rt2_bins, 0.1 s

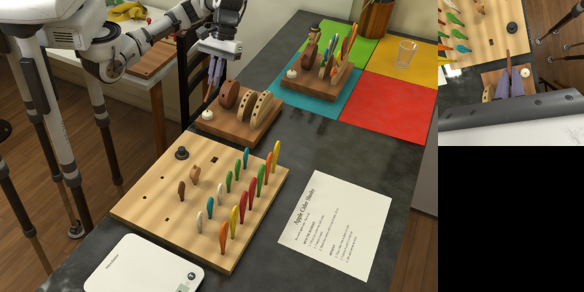R 590 -103 199, -15 -33 -93, -92 39 0, 5. Base. Camera 691 -1056 844, -6 73 -68, 99 10 2

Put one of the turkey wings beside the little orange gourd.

0 135 145 127 119 132 128 255 128 128 128
